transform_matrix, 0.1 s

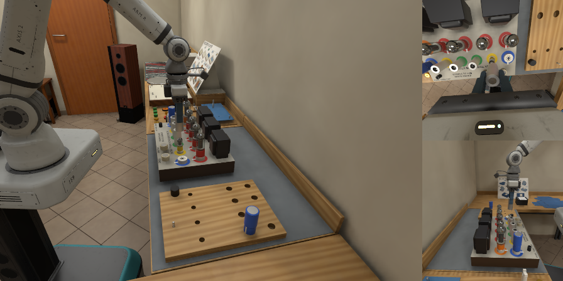R 476 149 207, 0 0 -100, 26 -97 0, 28. Base. Camera 589 -606 532, 0 88 -48, 100 2 3
matrix: 0.966 0.259 0.001 0.476 0.259 -0.966 -0.004 0.149 0.000 0.004 -1.000 0.207; gripper: 0.028
base: 0.000 0.000 0.000

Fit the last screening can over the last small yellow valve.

matrix: 0.966 0.259 -0.001 0.475 0.259 -0.966 0.000 0.151 -0.001 0.000 -1.000 0.201; gripper: 0.001
